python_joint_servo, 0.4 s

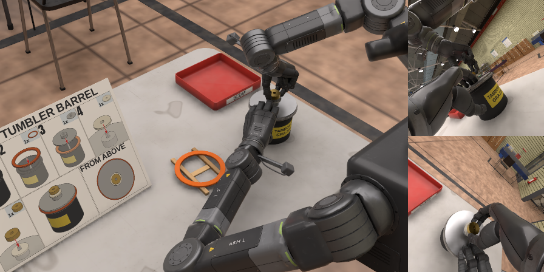R joints 125 12 -120 82 99 -103 148, 543 -135 141, 0 0 -100, 3 -100 0, 25, tips 16 26 124, 24 67 125, 5 65 125, -10 41 57, -21 40 52. L joints 57 33 -70 108 -1 -8 54, 501 -81 84, 40 -69 -60, -29 52 -80, 60, tips 15 -9 125, 21 -84 125, 4 -85 125, -13 -85 122, -27 -87 109. Torso joints 168. Base. Camera -256 828 1062, 56 -50 -66, -66 -75 1
right.servo_j([2.184, 0.204, -2.089, 1.432, 1.732, -1.801, 2.588])
right.gripper.move(0.025)
right.move_thumb(0.016, 0.026, 0.124)
right.move_index(0.024, 0.067, 0.125)
right.move_middle(0.005, 0.065, 0.125)
right.move_ring(-0.010, 0.041, 0.057)
right.move_little(-0.021, 0.040, 0.052)
left.servo_j([0.988, 0.578, -1.214, 1.892, -0.012, -0.148, 0.939])
left.gripper.move(0.060)
left.move_thumb(0.015, -0.009, 0.125)
left.move_index(0.021, -0.084, 0.125)
left.move_middle(0.004, -0.085, 0.125)
left.move_ring(-0.013, -0.085, 0.122)
left.move_little(-0.027, -0.087, 0.109)
torso.move(0.168)
base.move(0.000, 0.000, 0.000)

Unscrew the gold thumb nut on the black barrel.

right.servo_j([2.263, 0.355, -2.102, 1.738, 1.464, -1.538, 2.187])
right.gripper.move(0.007)
right.move_thumb(0.018, 0.061, 0.109)
right.move_index(0.021, 0.048, 0.118)
right.move_middle(0.005, 0.049, 0.118)
right.move_ring(-0.010, 0.044, 0.055)
right.move_little(-0.021, 0.041, 0.052)
left.servo_j([1.012, 0.575, -1.261, 1.870, 0.008, -0.171, 0.943])
left.gripper.move(0.045)
left.move_index(0.021, -0.071, 0.124)
left.move_middle(0.005, -0.064, 0.121)
